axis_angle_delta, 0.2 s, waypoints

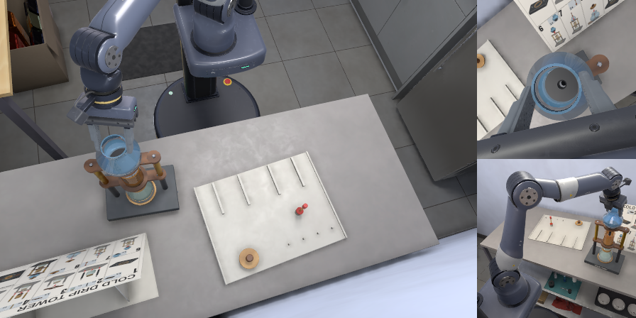R 518 -358 382, 40 -14 -90, -34 -94 0, 57. Base. Camera 878 -243 1103, -33 19 -92, 28 95 9

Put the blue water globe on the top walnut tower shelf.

position: -0.1 0.0 -0.4; gripper: 4.8
base: 0.0 0.0 0.0
